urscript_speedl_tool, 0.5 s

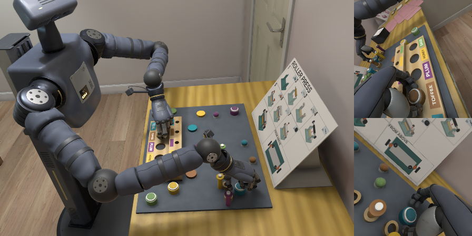R 139 811 661, 0 100 0, 100 0 10, 47, tips 15 16 124, 24 77 125, 6 78 125, -10 40 66, -22 39 60. L -135 802 947, 0 100 0, -28 0 96, 31, tips 15 -24 124, 24 -70 125, 6 -70 125, -10 -42 56, -22 -42 51. Base. Camera 848, -5 61 79, 100 9 0

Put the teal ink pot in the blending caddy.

speedl(in_tool([0.000, 0.000, 0.005, 0.00, 0.00, 0.00]), a=5) # right
rq_move(148) # right
set_thumb([0.000, 0.011, 0.000]) # right
set_index([0.000, -0.011, 0.000]) # right
set_middle([0.000, -0.012, 0.000]) # right
set_ring([0.000, 0.000, 0.000]) # right
set_little([0.000, 0.000, 0.000]) # right
speedl(in_tool([0.001, 0.001, 0.007, 0.00, 0.00, 0.00]), a=5) # left
rq_move(213) # left
set_thumb([0.000, 0.012, 0.003]) # left
set_index([0.000, -0.007, 0.002]) # left
set_middle([0.000, -0.006, 0.002]) # left
set_ring([0.000, 0.000, 0.000]) # left
set_little([0.000, 0.000, 0.000]) # left
set_base([0.000, 0.000, 0.000])
